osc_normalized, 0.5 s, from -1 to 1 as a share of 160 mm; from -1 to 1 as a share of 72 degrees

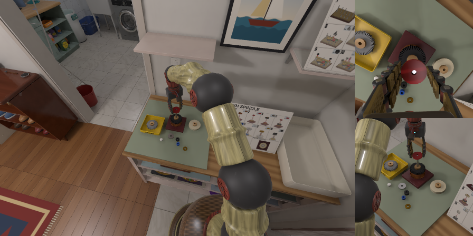R 697 231 1027, 2 -5 -100, 40 -92 6, 52. Camera 55 198 1769, 60 2 -80, 4 -100 0

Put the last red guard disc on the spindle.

[-0.004, 0.003, -0.160, 0.000, 0.000, 0.000, 0.36]
